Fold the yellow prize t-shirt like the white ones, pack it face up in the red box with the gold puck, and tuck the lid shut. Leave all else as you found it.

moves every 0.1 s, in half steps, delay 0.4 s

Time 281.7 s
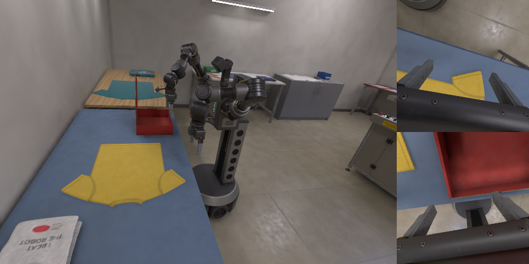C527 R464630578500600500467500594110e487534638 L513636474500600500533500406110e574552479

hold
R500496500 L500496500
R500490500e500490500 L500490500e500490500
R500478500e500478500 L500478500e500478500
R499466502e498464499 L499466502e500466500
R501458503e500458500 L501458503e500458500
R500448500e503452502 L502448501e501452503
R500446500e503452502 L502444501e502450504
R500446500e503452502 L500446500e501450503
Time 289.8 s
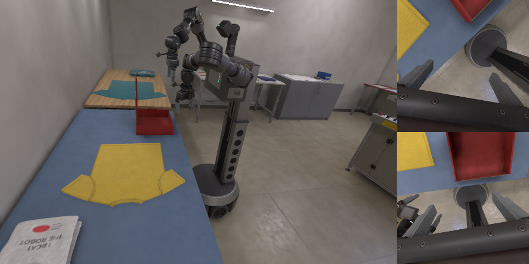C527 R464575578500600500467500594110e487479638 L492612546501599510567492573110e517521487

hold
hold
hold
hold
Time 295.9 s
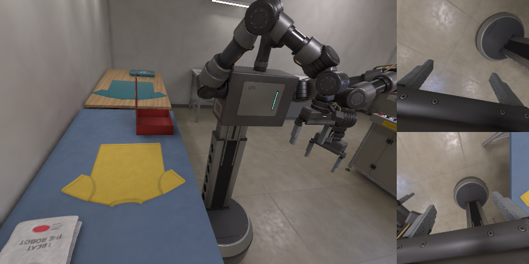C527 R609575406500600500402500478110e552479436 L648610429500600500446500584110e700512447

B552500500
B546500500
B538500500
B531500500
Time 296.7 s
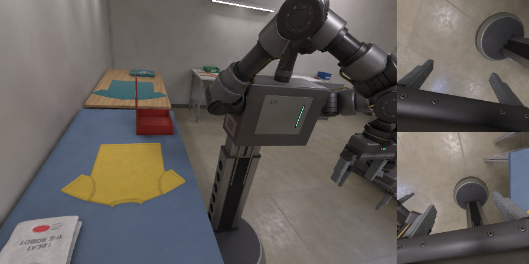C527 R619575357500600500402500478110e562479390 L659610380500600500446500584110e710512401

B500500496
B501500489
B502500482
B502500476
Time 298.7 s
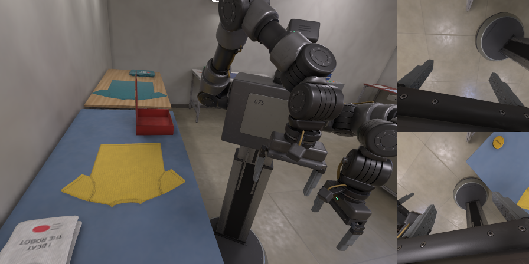C527 R559575345500600500405500532110e527479399 L604610344500600500497500600110e662512336

L499500502 B508499412
B508499412
B508499412
B509499411
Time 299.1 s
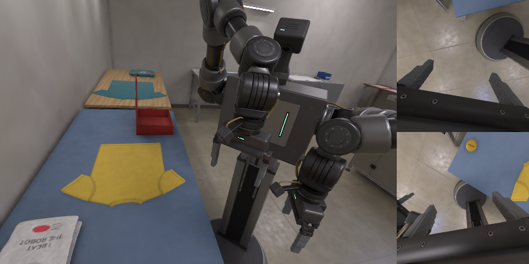C527 R531575353500600500416500554110e514479413 L575610341500600500522500598110e629512319

B508499413
B508499414
B508499415
B508499417
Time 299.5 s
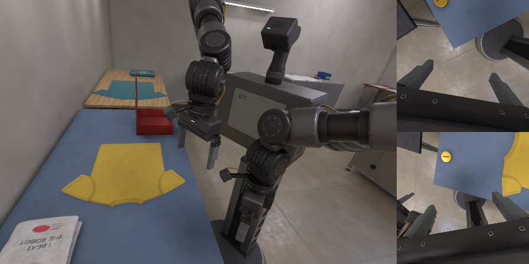C527 R508575366500600500430500572110e504479430 L548610344500600500543500590110e591512310

B507499420
B507499421
B506499426
B506499430
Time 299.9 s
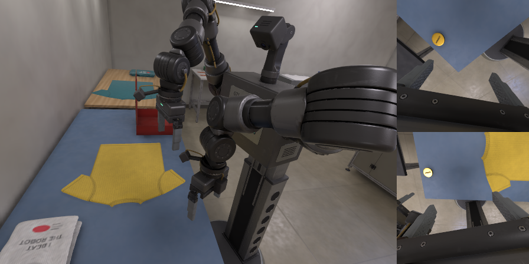C527 R484575388500600500453500588110e499479449 L517610356500600500567500574110e553512311

B506499433
B506499437
B505499441
B505499446
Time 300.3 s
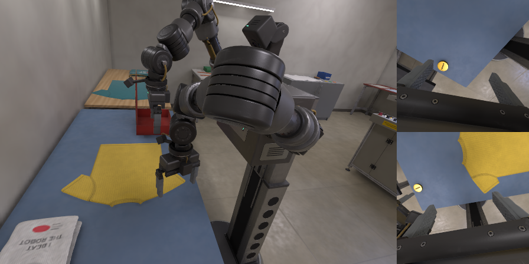C527 R472575408500600500472500596110e499479467 L498610370500600500580500560110e520512320

B504499452
R501500498 L501498498 B504499457
R502500497 B503499461
B503499467
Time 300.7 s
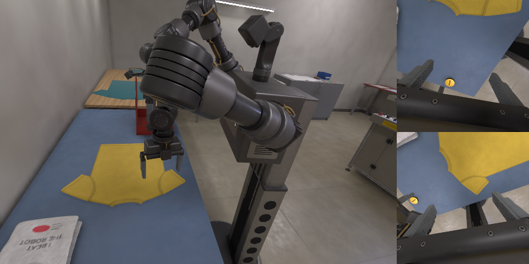C527 R464575430500600500492500600110e502479481 L481610388500600500591500542110e495512333

L501500498 B502499473
B502499480
B501499486
R502498497 B501499492
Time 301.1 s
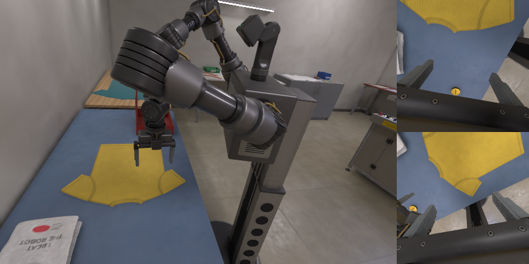C527 R461575444500600500504500600110e505479490 L473610400500600500595500530110e479512344

hold
L501500498
hold
hold
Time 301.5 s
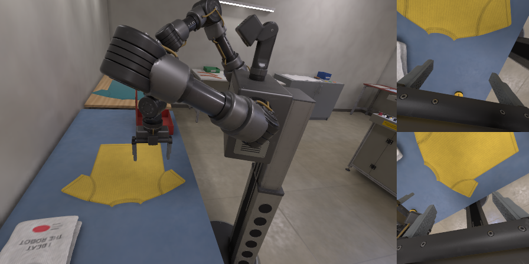C527 R461575450500600500510500600110e507479495 L470610406500600500597500525110e472512350

hold
R499510513500504500500 L503506507 B500500500
R499522528500508500494 L508514514500500500494
R498536546500514500500 L511522523
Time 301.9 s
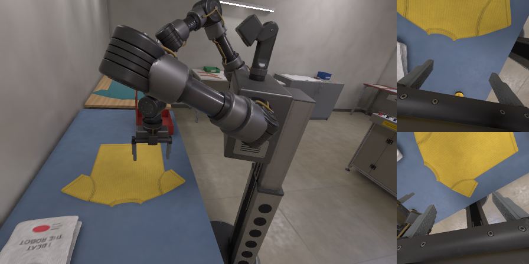C527 R461575450500600500510500600110e507479495 L470610406500600500597500525110e472512351

R495548561500518500487 L513528532500500500487
R495562577500524500500e464522558 L519538542
R495570588500528500494e452534578 L520544548500500500494
R495574591500530500500e444548595 L522546549
R494574593500530500493e443560601 L522546549500500500493
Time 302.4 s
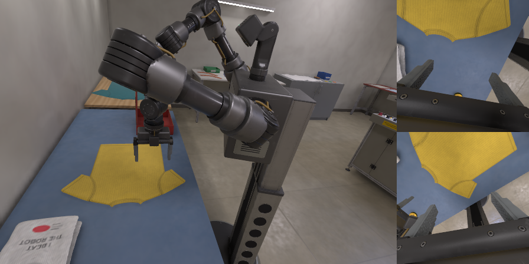C527 R461577453500600500513500599105e506480498 L471612407500600500597500525110e470514354

R497574589500530500500e448566600 L523546547
R497570585500530500494e457570596 L522544544500500500494
R497568581500530500500e463576590 L521542541
R496566575502530501493e472574584 L521540539500500500493
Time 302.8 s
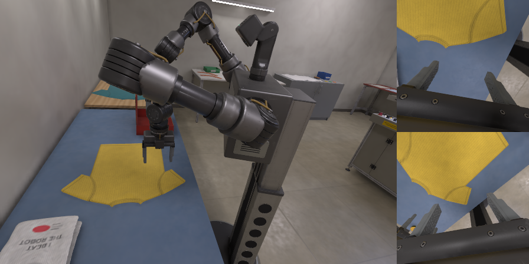C527 R460591471500600500532500595091e497486512 L475620416500600500597500525091e464519365

R495566572502530501500e478570573 L519540538
R496564568502530501494e484568568 L517540537502500501494
R496560563500530500500e490568566 L518538535
R497558559500530500493e493572564 L518536532500500500493
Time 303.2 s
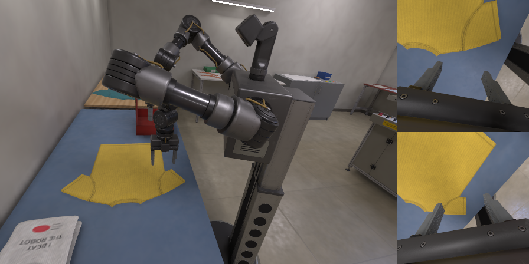C527 R459606488500600499551500586078e488500532 L479629425500600500597500525078e460527378

R495556553500530500500e496564552 L517534529
R496556549500530500494 L516534527500500500494
R497552543502530501500 L515532526
R497554538502530501495e500548531 L514534523500500500495
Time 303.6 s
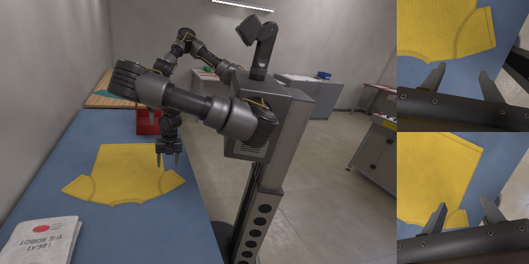C527 R458619502500600500568500574065e484514546 L483637433500600500597500525065e458534388

R495566539500528500500e499564532 L518540525
R493580542500524500496e500584538 L522550530500500500496
R492594547500522500500e501592533 L526558537
R492598547500520500497 L525560539502500501497
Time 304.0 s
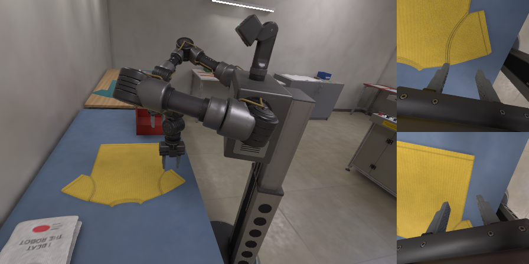C527 R457630512500600500581500558052e484525555 L486644438500600500597500525052e458541396

R493594542500520500500e506582525 L524558534
R495586535501520503497e508582521 L522552525500500500497
R497570524501518503500 L517542518500500500500
R498552515501514503500 L512532512
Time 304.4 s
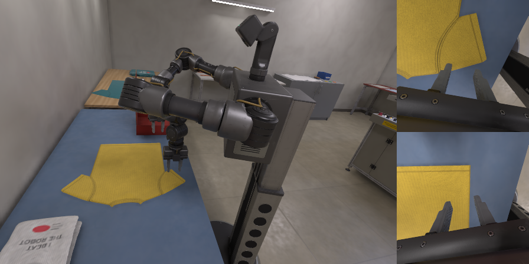C527 R456645520500600500590500543043e484540562 L490653444500600499597500525043e459550405

R496534507500510500500 L507520507
R499522502500506500500 L505514503e501522498
R500510500500504500500
hold
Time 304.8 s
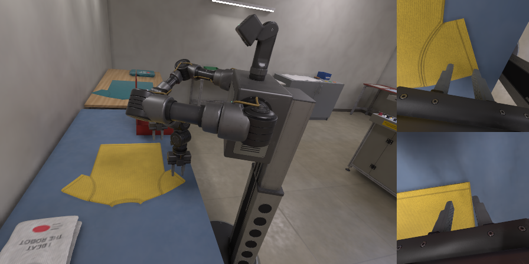C527 R454662527500600500595500531037e485556565 L494664450500600499597500525037e461560412

hold
R500500500
L500500500
R499502497 L500502500
